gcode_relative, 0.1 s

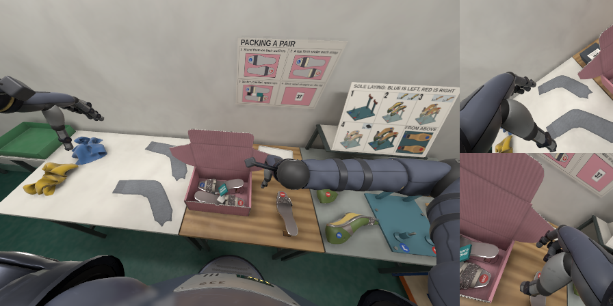R 445 -93 264, 2 15 -99, 99 -13 0, 47, tips 15 4 125, 15 89 126, 6 43 74, -10 40 66, -21 39 60. L 404 440 481, 0 0 -100, -100 0 0, 96, tips 15 12 123, 21 -106 124, 4 -106 125, -13 -107 122, -28 -104 102. Base. Head 6 50. Camera 126 8 768, 63 6 -77, 10 -100 0

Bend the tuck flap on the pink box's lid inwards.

T1 G91 G1 X15.5 Y1.2 Z11.7 A2.5 B-1.7 C2.2 S37.9
